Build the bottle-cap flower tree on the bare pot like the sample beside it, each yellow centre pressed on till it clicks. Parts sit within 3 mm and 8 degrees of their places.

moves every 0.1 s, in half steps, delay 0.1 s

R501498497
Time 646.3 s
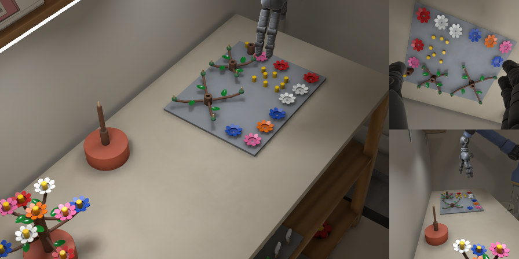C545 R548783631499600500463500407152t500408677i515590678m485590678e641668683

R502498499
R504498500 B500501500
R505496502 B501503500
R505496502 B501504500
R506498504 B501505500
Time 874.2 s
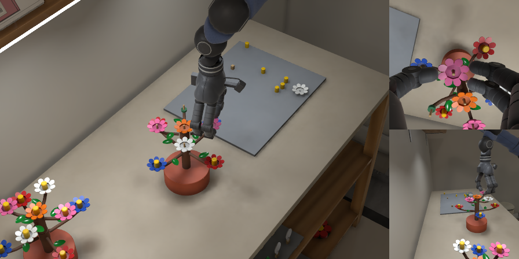C545 R501794549498600497465497406049t500462664i515535665m485535666e581679623

hold
hold
hold
Rt500500501
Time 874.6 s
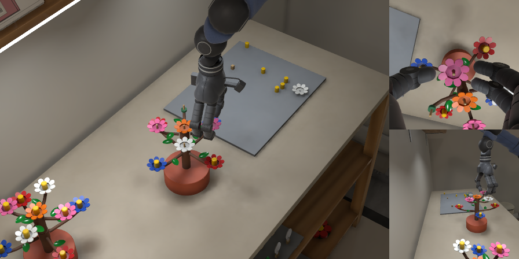C545 R501794549498600497465497406056t500460665i515539667m485539667e581679623

R501496497t500501498i500498497m500498497
R501482497t500503499i500498500m500498500
R502468499t500501498i500498498m500498498
R511464510t500502500i500499500m500499500
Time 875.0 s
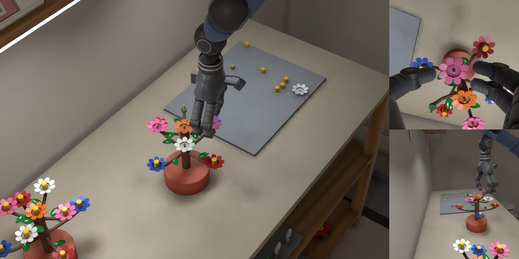C545 R501792550498600497465497406053t500462663i515537666m485537666e581678623

R524466522t500502500i500498500m500498500
R541476545500504500500i500499500m500499500e543490544
R557490566500508500500t500499501i500501500m500500499e557496564
R566504575499514498500t500501500i500499499m500499499e560508576
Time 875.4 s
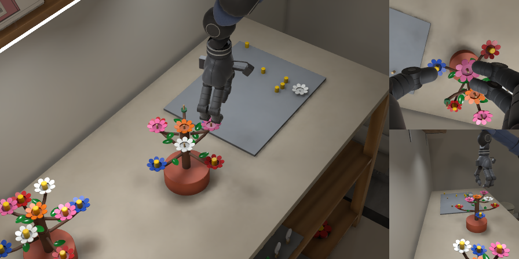C545 R508786557498600497463497407049t500464663i515536665m485536665e589674628

R568514579499518498500t500498499i500501499m500501499e561518578
R568524579502520499500i500501499e563524577
R568528579502522499500i500501499e563528574
R566530575499522498500e566530571
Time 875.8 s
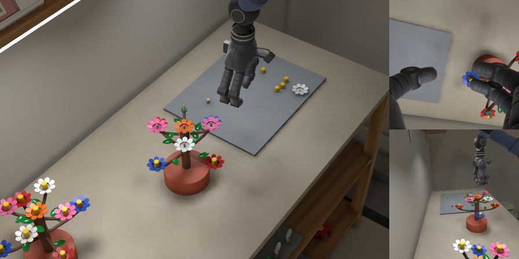C545 R523791575497600497450496413052t500462663i515537664m485536664e603677645

R568532574499522498500e567532568
R566536575502522499500e566536564
R566540575502522499500e569540563
R563542572502520499500e569542558
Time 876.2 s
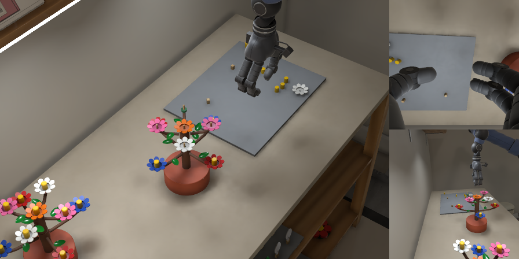C545 R538799593497600497436496423052t500461662i515537664m485537664e619684661

R563542574502522499500e573544556
R563544572502522499500e574546554
R564548571502522499500e575550551
R561550569500522500500e574550545
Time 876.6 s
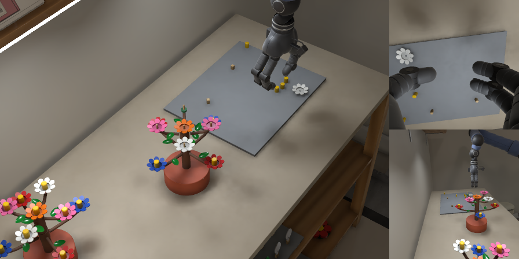C545 R552809609497600498424496435052t500461662i515537664m485537664e635693673

R558552568500520500500
R560556567502518499500
R557558566502516499500
R550560558502512499500e564552528
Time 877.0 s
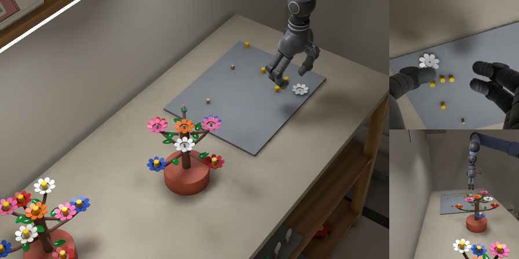C545 R565822625496600498415496447052t500461662i515537664m485537664e652705683

R542558547e552546522
R527544529502502499500e531534514
R516530515e518524509
R507514506e509512505
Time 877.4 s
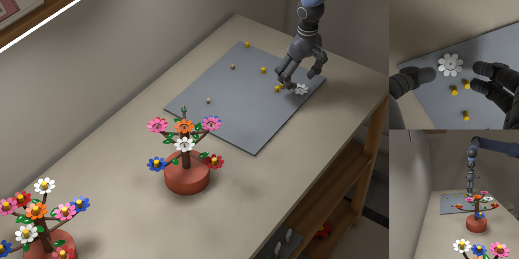C545 R573834634497600498413496450052t500461662i515537664m485537664e663714687

R502502499e505504502
hold
R501496497500500500500
hold
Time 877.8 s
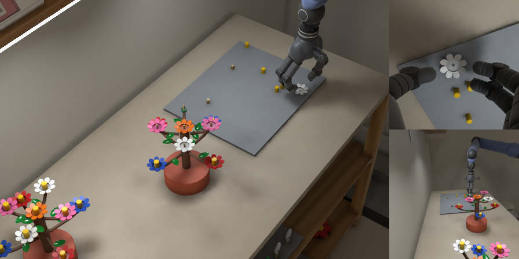C545 R574835635497600499413497450052t500461662i515537664m485537664e664715687

R501506497
R501516497
R499522498
R499524498
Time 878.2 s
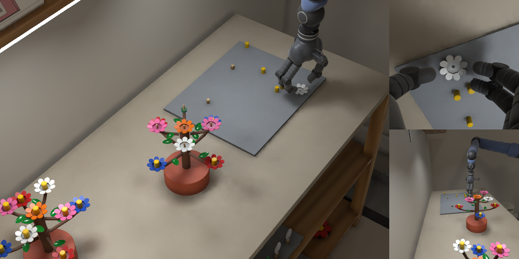C545 R574838635497600498413497450052t500461662i515537664m485537664e663716688

R501518497
R503508496
R503506496
R501506497
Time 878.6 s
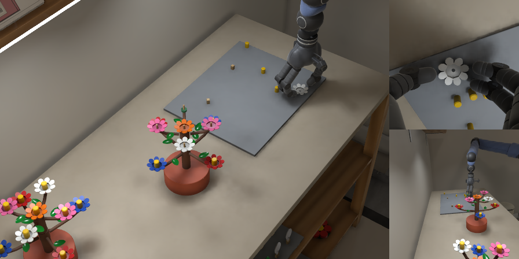C545 R574842635497600498413497450052t500461662i515537664m485537664e662718688

hold
hold
Rt500503497i500496496m500496496
Rt500512496i500488496m500489496
Rm500489497
